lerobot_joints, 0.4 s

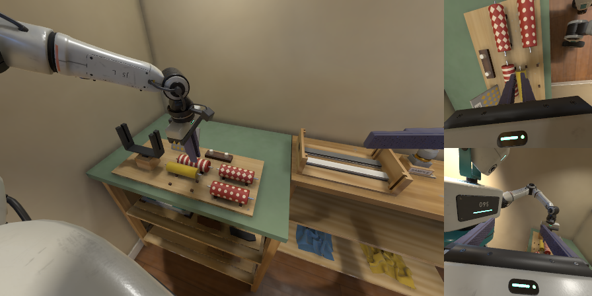R joints 50 34 -22 100 -42 88 -53, 354 -68 370, -44 90 -7, 89 44 8, 128. L joints -37 126 26 107 -72 60 -44, 464 357 128, 15 0 -99, -97 -21 -14, 15. Torso joints 308. Camera 143 45 509, 67 42 -62, 53 -85 0
{"right_j1.pos": 49.9, "right_j2.pos": 34.0, "right_j3.pos": -21.6, "right_j4.pos": 100.1, "right_j5.pos": -41.7, "right_j6.pos": 88.1, "right_j7.pos": -52.7, "right_grip.pos": 100, "left_j1.pos": -37.3, "left_j2.pos": 125.6, "left_j3.pos": 26.1, "left_j4.pos": 106.9, "left_j5.pos": -71.5, "left_j6.pos": 60.4, "left_j7.pos": -44.0, "left_grip.pos": 12, "t1.pos": 308.0}

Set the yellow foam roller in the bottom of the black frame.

{"right_j1.pos": 49.8, "right_j2.pos": 34.0, "right_j3.pos": -21.5, "right_j4.pos": 100.1, "right_j5.pos": -41.6, "right_j6.pos": 88.1, "right_j7.pos": -52.8, "right_grip.pos": 100, "left_j1.pos": -44.2, "left_j2.pos": 130.7, "left_j3.pos": 26.4, "left_j4.pos": 106.5, "left_j5.pos": -73.9, "left_j6.pos": 54.9, "left_j7.pos": -38.9, "left_grip.pos": 12, "t1.pos": 308.0}
